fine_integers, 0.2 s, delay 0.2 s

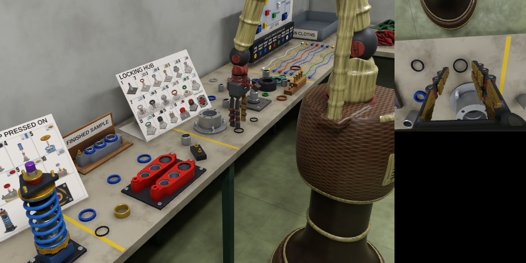R 406 189 54, 0 1 -100, -25 97 1, 55. Base. Camera -621 1229 799, 69 -54 -48, -64 -77 -5
40556,18852,5382,3891,-31141,-106,5485,0,0,0

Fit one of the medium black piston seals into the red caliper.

40668,18965,2451,3889,-31143,-107,5482,-1,0,2
